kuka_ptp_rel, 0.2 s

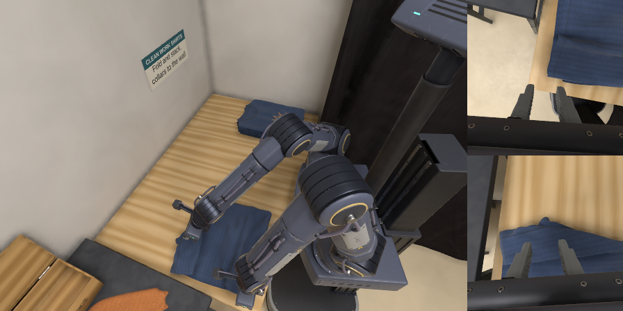R joints -55 69 -30 77 -16 33 61, 563 96 140, 46 -9 -88, -15 -99 2, 39. L joints -26 27 -49 129 12 23 -39, 345 279 132, 7 -4 -100, -18 -98 3, 32. Torso joints 580. Base. Camera 328 483 980, 9 -67 -74, -100 -9 -5

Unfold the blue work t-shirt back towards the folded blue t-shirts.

R: PTP_REL {A1 0.37, A2 3.90, A3 0.34, A4 -5.55, A5 0.38, A6 2.04, A7 0.61}
L: PTP_REL {A1 3.55, A2 2.83, A3 4.67, A4 -1.06, A5 2.22, A6 -1.52, A7 -1.67}
